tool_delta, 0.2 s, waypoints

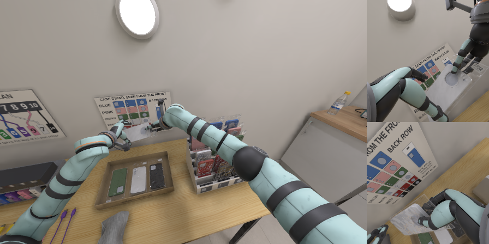R -169 370 470, -93 36 2, 29 73 62, 6, tips 12 25 105, 21 44 106, 5 44 106. L -249 362 430, 15 81 57, 18 54 -82, 81, tips 13 11 103, 18 -88 105, 3 -89 105. Base. Head 6 32. Camera 674, 0 57 82, 100 0 0

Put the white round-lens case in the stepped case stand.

R508487465498493493494t502515496i498492497m500494497 L500527462498500503500t500500500i500500500 B500500500 E500501
